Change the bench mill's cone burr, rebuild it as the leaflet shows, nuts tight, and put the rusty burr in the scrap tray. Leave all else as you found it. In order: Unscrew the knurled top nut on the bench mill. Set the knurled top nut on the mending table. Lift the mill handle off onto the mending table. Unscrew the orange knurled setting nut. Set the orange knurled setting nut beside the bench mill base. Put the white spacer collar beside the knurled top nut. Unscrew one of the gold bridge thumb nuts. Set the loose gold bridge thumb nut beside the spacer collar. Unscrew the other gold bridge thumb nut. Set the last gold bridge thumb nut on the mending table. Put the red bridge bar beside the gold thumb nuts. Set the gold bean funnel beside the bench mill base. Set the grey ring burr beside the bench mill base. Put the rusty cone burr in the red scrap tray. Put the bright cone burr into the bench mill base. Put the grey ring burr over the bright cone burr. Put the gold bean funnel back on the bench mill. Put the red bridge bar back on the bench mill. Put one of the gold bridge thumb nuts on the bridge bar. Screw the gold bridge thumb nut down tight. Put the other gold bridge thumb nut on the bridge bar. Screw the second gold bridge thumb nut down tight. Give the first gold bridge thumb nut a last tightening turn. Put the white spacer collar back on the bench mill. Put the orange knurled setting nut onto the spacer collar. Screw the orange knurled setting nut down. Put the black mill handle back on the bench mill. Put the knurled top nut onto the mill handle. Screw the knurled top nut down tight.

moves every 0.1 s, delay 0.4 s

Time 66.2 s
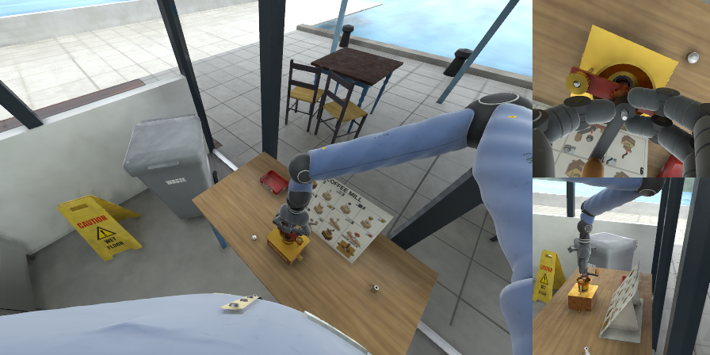C551 R525693337500600500411500545010t500483657i515515660m485515659e623563340

R499498499
R499493499i500494497
R499486500
R499476500t500505497i500493496m500494497
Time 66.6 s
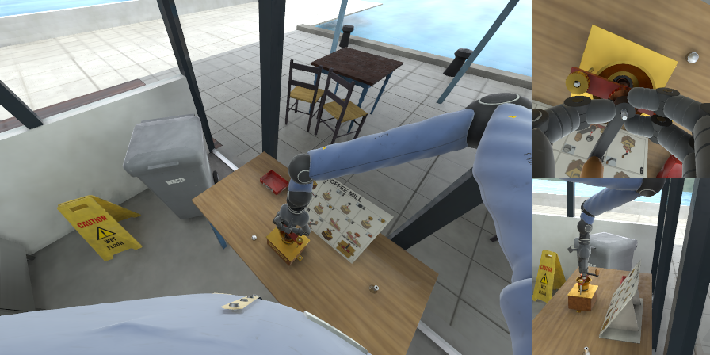C551 R525693337500600500411500545010t500483658i515516660m485515660e623563340

R497472503500496499500t500504498i500494497m500495497
R490478513500482499500
R482490524500467500500t500505498e484483510
R476505535500461500500i500494497m500495497
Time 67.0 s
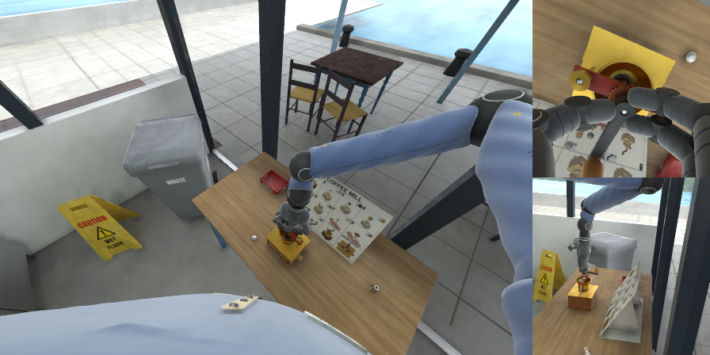C551 R525689337500600500411500545009t500483658i515515660m485515660e623562340

R472516543500462500500t500506497i500493496m500494497
R471526544501466500500
R472532542501469500500
R474537538501471500500e464517513
